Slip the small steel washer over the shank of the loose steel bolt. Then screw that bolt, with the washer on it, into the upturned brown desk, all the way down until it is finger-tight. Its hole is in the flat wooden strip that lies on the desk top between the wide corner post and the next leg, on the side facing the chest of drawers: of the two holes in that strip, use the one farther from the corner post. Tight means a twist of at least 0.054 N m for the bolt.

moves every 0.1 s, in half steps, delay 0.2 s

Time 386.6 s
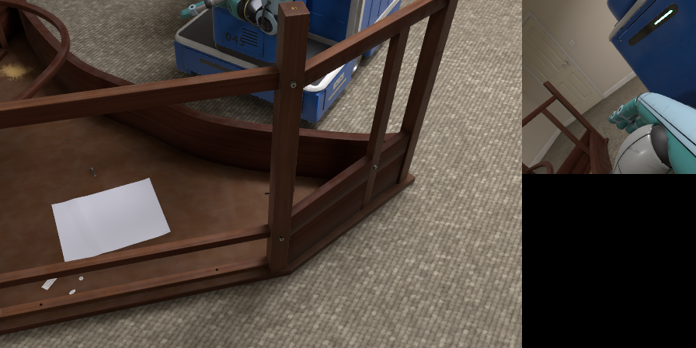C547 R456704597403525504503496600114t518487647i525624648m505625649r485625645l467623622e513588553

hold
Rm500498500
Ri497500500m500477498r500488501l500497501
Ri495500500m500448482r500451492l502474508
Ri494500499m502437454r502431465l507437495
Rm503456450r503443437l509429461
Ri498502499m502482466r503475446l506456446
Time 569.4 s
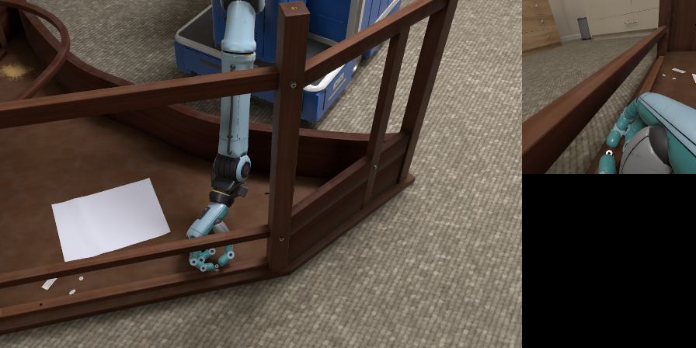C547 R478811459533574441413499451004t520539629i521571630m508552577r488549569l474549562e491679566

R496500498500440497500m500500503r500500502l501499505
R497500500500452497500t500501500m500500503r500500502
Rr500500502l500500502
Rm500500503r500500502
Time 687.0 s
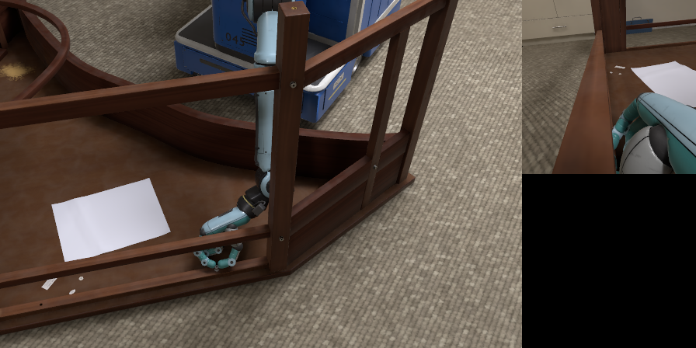C547 R478813460496578438400500506000t520543628i522565630m508554575r488551567l474549561e508678554

R494500499500434500500t500498500i500503500
R497500500499438498500t500496500i499504500
R496500498499438498500t500497500i499504500m500499504r500499502l500498502
R496500498499440498500t501500500m500499507r501496504l500499504
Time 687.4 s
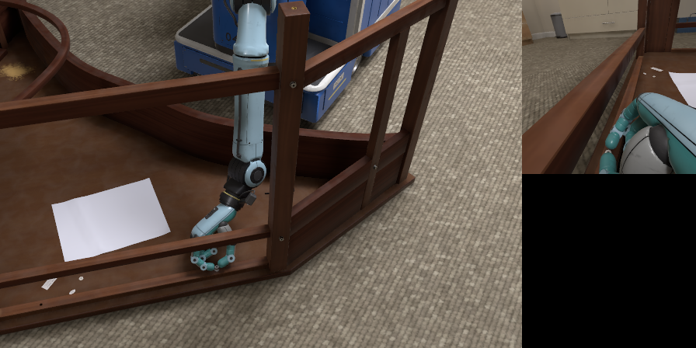C547 R478813460520579442405499467002t520541628i522568630m508554575r488551567l474549561e498675558

R493500498500442500500t501502500m500500507r500498507l501497505e438512524
R494500499500444500500m499500507r500499504l501499506e438506506
R493498498500444500500t500501500i500500499m499499506r500500503
R497500500500444497500r500500502l500500504
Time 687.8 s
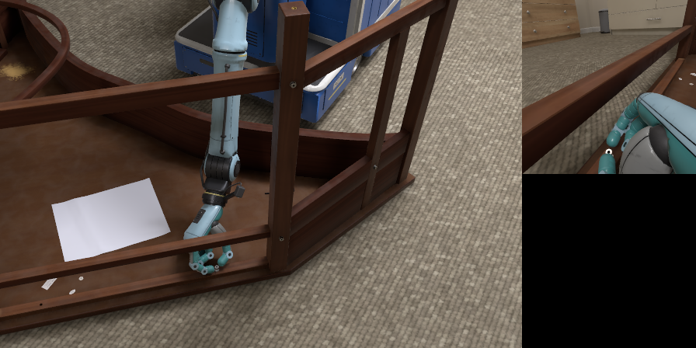C547 R478813460538579452422499438004t521540628i521571630m508553582r488548573l474547565e489677564

R496498498500450497500r500500502
R497500500500466497500m500500502r500500502
Rr500500502l501500501
Rr500500503
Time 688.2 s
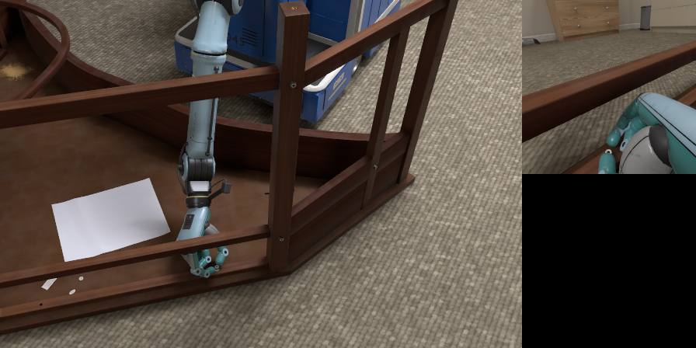C547 R478813460551579465444500417003t521540628i521572630m507551587r488548576l474546570e479678563

R500498500
hold
Rt500501500i500499500
Rt500504500i501496500
Rt500505500i501495500
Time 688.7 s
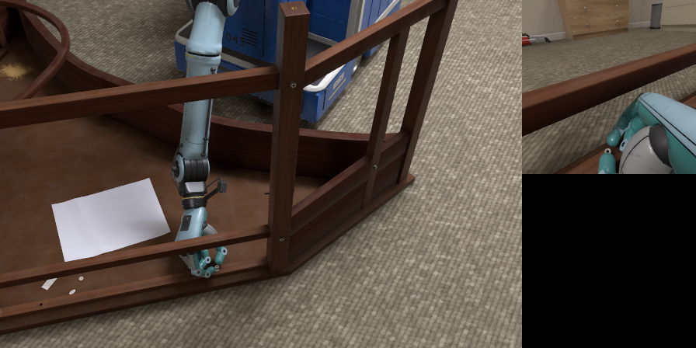C547 R478813460553578468448500415003t521540628i521572630m507551588r488548579l475546571e476678562

R500498500500502500500i501495500
Rt500499500i500495500
Ri500495500
R500500500500502500500t500501499i500499499
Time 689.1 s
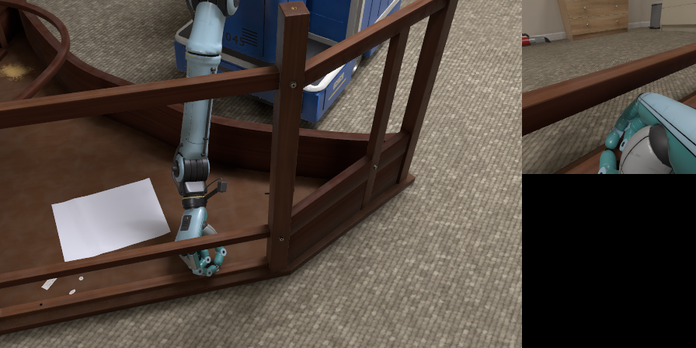C547 R478813460553578467447500415000t521544629i522567630m507551588r488548579l475546571e476678562

R501500502500516500500t501506497i501496496m500501498r500500498l500500498
R502500503500536500500t501510495i502492494m500500496r500500496l500500497
R502500503500550500500t501511494i502490494l501500497
R505500503500554500500m500500496r500500496l501501497e559494509
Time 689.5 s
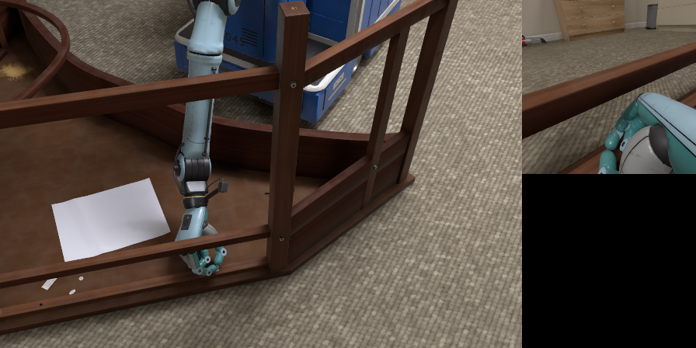C547 R478813460551578465443500418000t521543628i522566630m507552587r488548577l475547570e477678562

R505500503501554502500m500500496r500500497l501501497
R504500502501556502500m500500496r500500497l501501497
R504500502501558502500m500500496r500501497l500500497
R504500502501562502500
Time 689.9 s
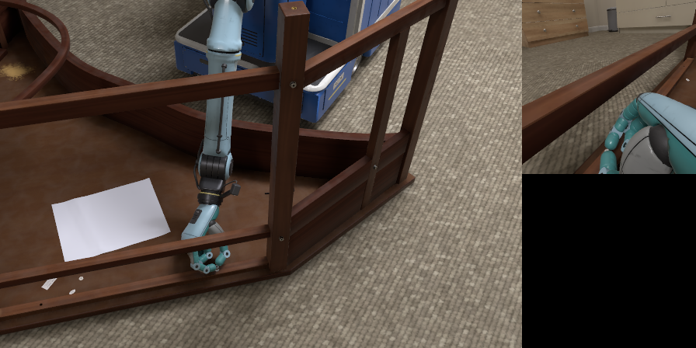C547 R478813460538578451421500439000t520544628i523566630m507552582r489548573l475548566e486677564

R506500501501566502500t502512494m500500496r499501497l500500497
R506500501501570502500
R506500501501572502500m500501497r500501497l500501498
R507500499501570502500
